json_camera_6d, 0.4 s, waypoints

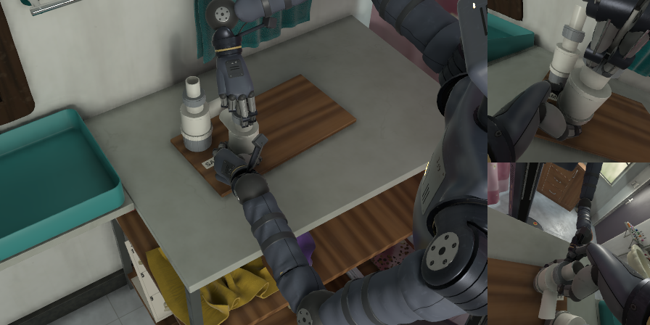R -1 -114 1445, 2 67 74, 26 72 -65, 45, tips 16 16 124, 25 76 125, 7 76 126, -10 43 56, -22 42 51. L -1 -20 1543, 37 -16 92, 90 32 -31, 62, tips 16 -8 124, 25 -85 125, 6 -86 125, -10 -43 56, -22 -42 51. Base. Camera 1165, -1 -68 -74
{"right": {"position": [-0.001, -0.114, 1.445], "rotation": [0.966, -0.201, 0.162, 0.258, 0.716, -0.649], "gripper": 0.045, "thumb": [0.016, 0.016, 0.124], "index": [0.025, 0.076, 0.125], "middle": [0.007, 0.076, 0.126], "ring": [-0.010, 0.043, 0.056], "little": [-0.022, 0.042, 0.051]}, "left": {"position": [-0.001, -0.020, 1.543], "rotation": [0.247, -0.934, -0.260, 0.896, 0.322, -0.306], "gripper": 0.062, "thumb": [0.016, -0.008, 0.124], "index": [0.025, -0.085, 0.125], "middle": [0.006, -0.086, 0.125], "ring": [-0.010, -0.043, 0.056], "little": [-0.022, -0.042, 0.051]}, "base": [0.000, 0.000, 0.000]}

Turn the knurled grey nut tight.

{"right": {"position": [-0.001, -0.113, 1.445], "rotation": [0.974, 0.162, -0.156, -0.225, 0.719, -0.658], "gripper": 0.052, "thumb": [0.015, 0.012, 0.125], "index": [0.025, 0.080, 0.126], "middle": [0.007, 0.080, 0.126], "ring": [-0.010, 0.042, 0.056], "little": [-0.021, 0.042, 0.051]}, "left": {"position": [-0.001, -0.020, 1.543], "rotation": [0.247, -0.934, -0.260, 0.897, 0.322, -0.304], "gripper": 0.048, "thumb": [0.019, -0.053, 0.113], "index": [0.023, -0.063, 0.122], "middle": [0.005, -0.064, 0.121], "ring": [-0.010, -0.044, 0.056], "little": [-0.021, -0.042, 0.051]}, "base": [0.000, 0.000, 0.000]}
